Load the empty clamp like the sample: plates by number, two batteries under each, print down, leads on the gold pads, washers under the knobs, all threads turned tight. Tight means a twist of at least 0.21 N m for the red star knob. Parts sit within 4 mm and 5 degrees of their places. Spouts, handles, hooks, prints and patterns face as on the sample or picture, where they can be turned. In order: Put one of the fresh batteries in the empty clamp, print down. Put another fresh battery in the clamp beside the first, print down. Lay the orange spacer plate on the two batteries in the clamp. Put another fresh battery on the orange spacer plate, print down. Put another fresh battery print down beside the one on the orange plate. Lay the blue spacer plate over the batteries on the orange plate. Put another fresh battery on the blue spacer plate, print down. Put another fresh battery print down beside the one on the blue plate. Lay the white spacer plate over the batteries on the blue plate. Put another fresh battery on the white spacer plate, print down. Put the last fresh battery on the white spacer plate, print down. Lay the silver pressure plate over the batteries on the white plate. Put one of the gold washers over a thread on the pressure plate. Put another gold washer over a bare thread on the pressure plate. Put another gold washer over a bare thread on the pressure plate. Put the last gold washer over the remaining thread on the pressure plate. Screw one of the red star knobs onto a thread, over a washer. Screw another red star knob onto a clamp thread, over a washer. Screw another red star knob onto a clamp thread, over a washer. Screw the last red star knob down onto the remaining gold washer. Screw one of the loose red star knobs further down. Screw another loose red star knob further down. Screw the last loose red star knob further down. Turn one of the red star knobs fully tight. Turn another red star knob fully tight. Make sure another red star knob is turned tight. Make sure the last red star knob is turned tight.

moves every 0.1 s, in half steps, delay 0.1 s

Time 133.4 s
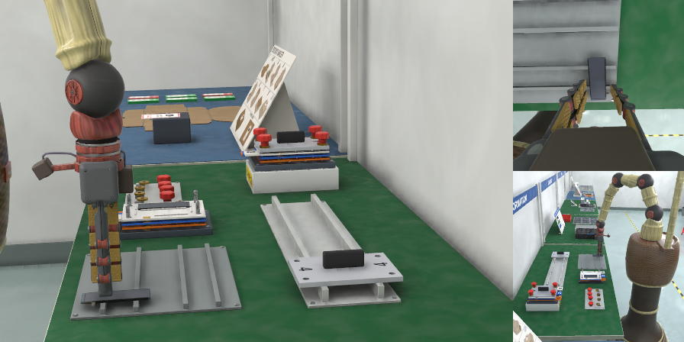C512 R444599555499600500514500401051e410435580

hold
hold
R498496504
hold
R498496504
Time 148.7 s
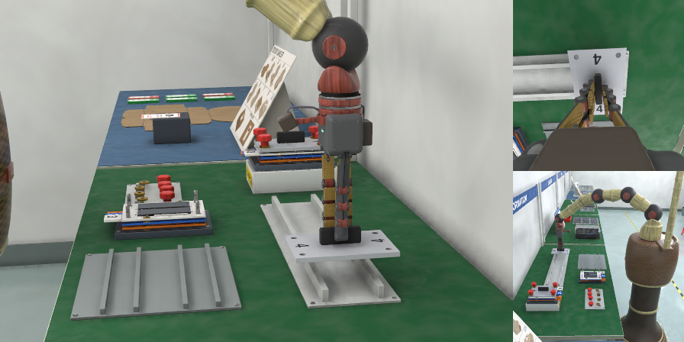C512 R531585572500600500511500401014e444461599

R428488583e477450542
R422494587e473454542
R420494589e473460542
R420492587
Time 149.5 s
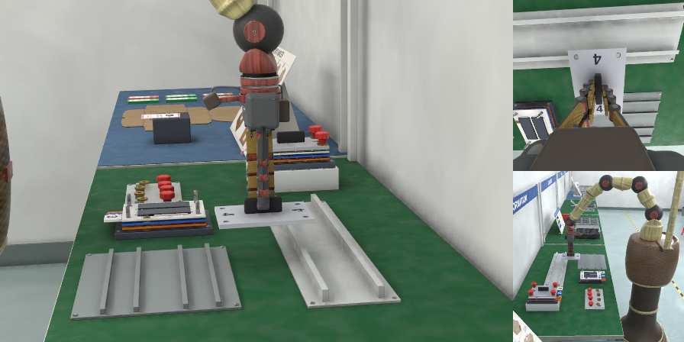C512 R501583606500600500511500401014e431436616

R420494589
R420494589
R422494587
R422494587
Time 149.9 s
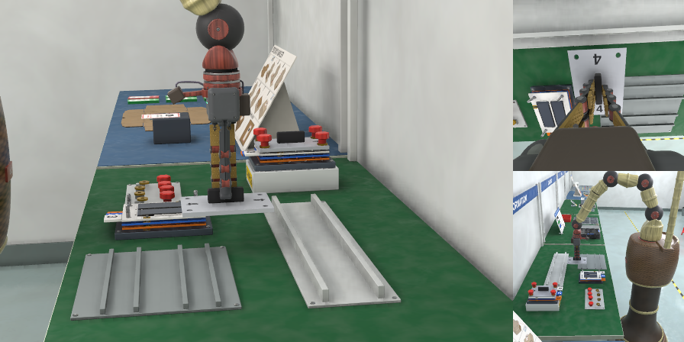C512 R485583624500600499511499401014e424428626

R422494587
R420494587
R422496585
R428496577
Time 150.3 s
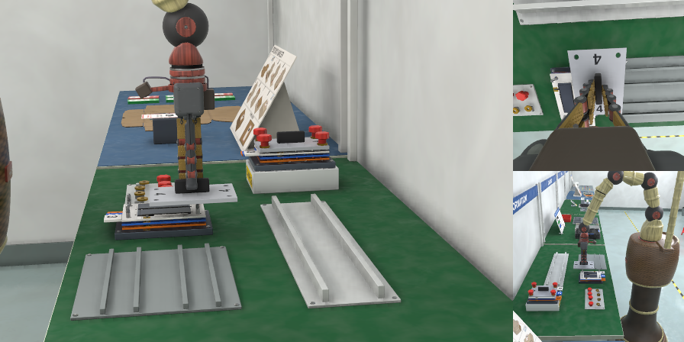C512 R469583642500600499511499401014e417423637

R437496568
R455498547
R474502526
R491502507
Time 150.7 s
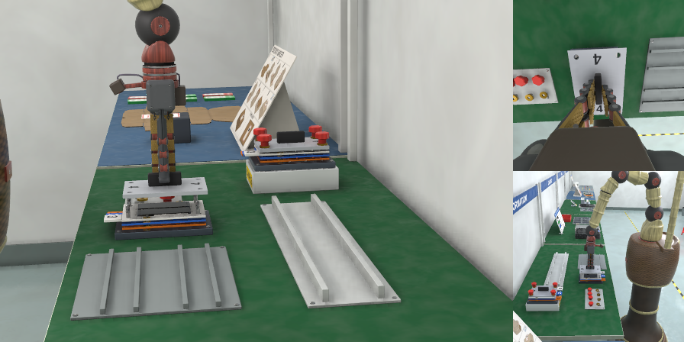C512 R456583656499600499511499401014e411420646

R498502500
hold
hold
hold
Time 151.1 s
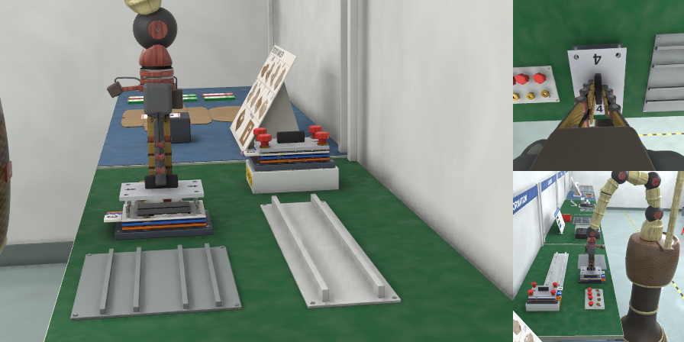C512 R455585657499600500511500401014e412421646

hold
hold
R500496496
R500496494
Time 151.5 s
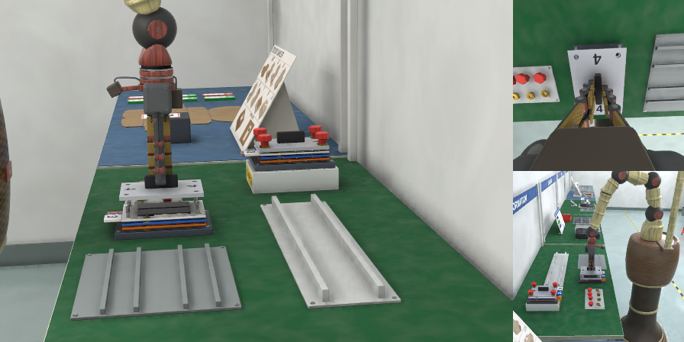C512 R455585658499600500511500401014e412421646

hold
hold
hold
hold
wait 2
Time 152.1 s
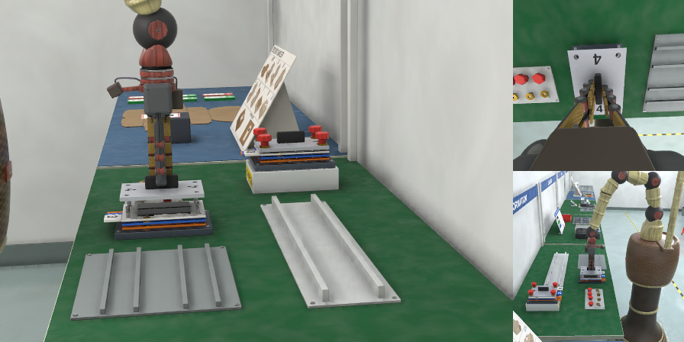C512 R455585657499600500511500401014e412421646

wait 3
R498498498
R498502498
R498506498
R498508498
R498508498
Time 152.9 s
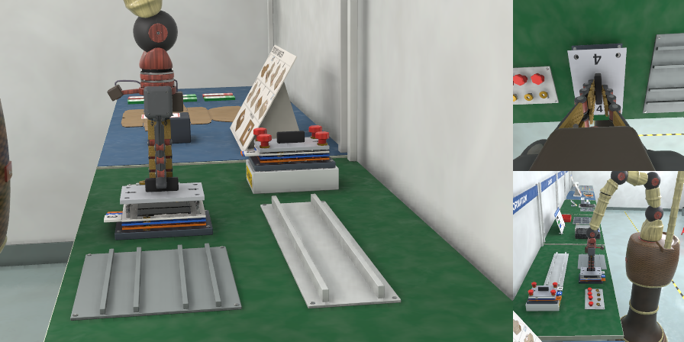C512 R455586657499600500511500401014e413422646

R498508498
hold
R498498498
hold
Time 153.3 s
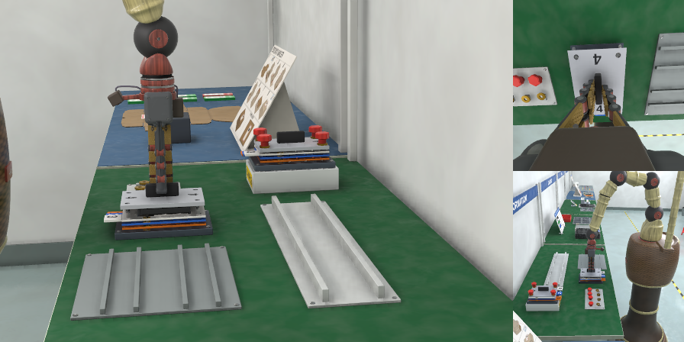C512 R455589657499600500511500401014e414424647

hold
R498502498
R498508498
R498514498
R498512498
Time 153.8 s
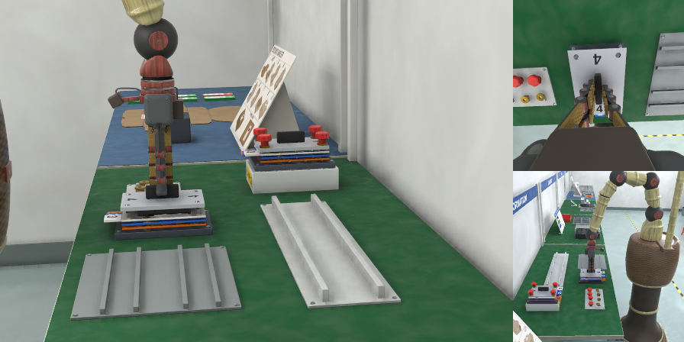C512 R455590657499600500511500401014e415425647

R498508498
R498502498
hold
hold
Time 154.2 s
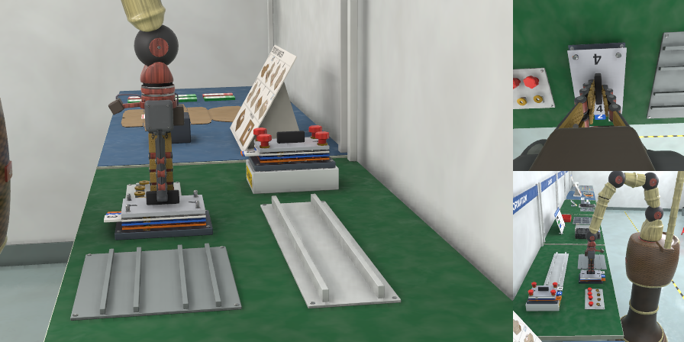C512 R455593657499600500511500401014e416427647

R498500498500500500514
hold
hold
hold
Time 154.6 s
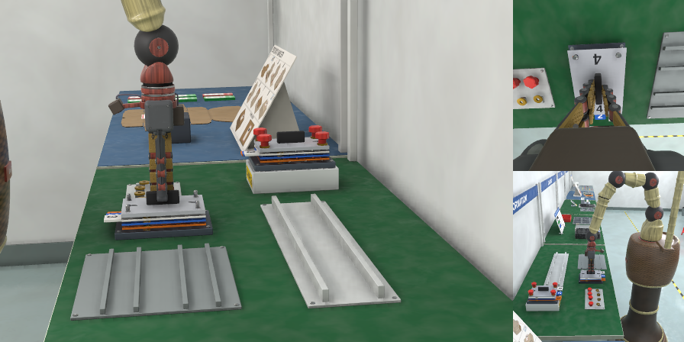C512 R455593657499600500511500401015e416427647

hold
hold
hold
hold
R498492498
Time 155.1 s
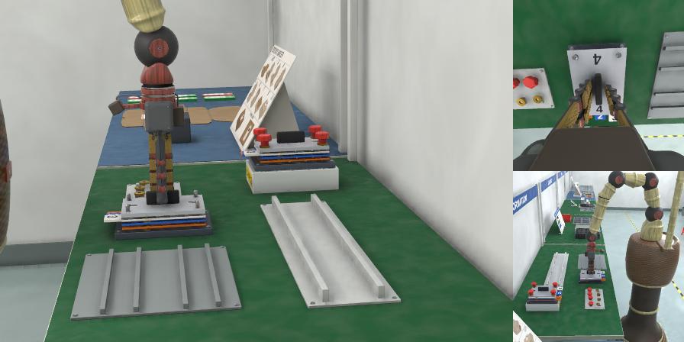C512 R455593657499600500511500401028e416428647

R498484498
R498468500
R496460502500500500508
R495464512
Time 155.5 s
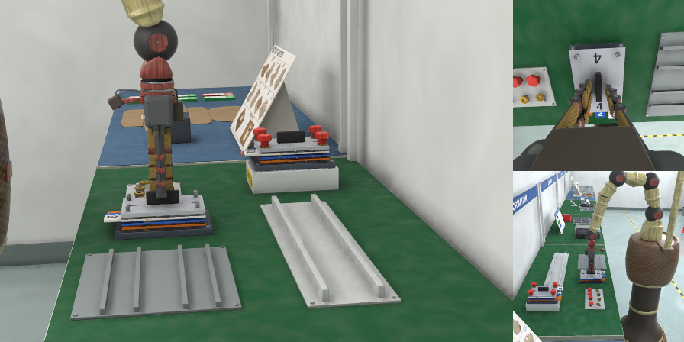C512 R455589657499600500511500401028e415425647

R488480525
R480490551
R473496572
R466498588
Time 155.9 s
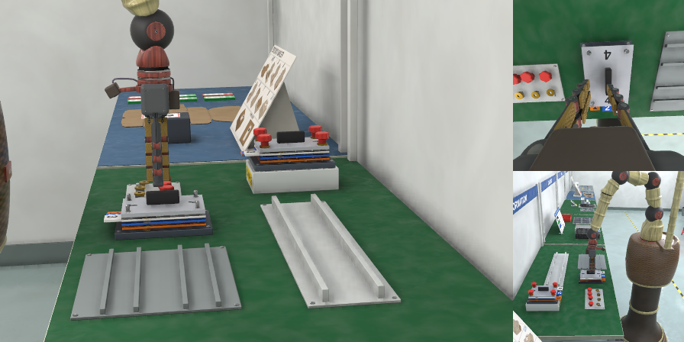C512 R452586665499600499511500401036e411422650

R463502594
R461516594
R463532592
R466548586
